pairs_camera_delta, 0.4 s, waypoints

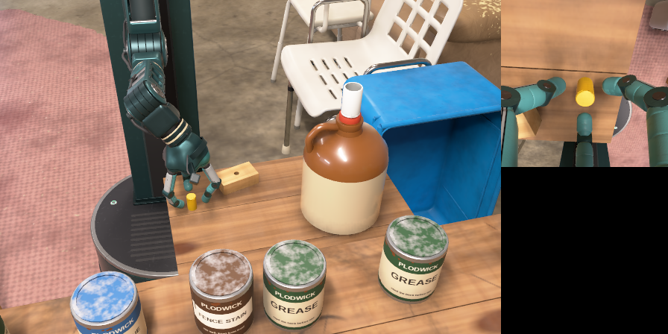R -130 60 1186, 2 77 64, -97 -13 19, 45, tips 0 -32 152, 27 15 152, -26 15 152. Camera 1521, -2 -77 -64

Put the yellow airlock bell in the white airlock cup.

position x=+0 y=+0 z=+0 grip=-27 thumb thumb_x=+0 thumb_y=+14 thumb_z=+0 index index_x=-13 index_y=-7 index_z=+0 middle middle_x=+13 middle_y=-7 middle_z=+0
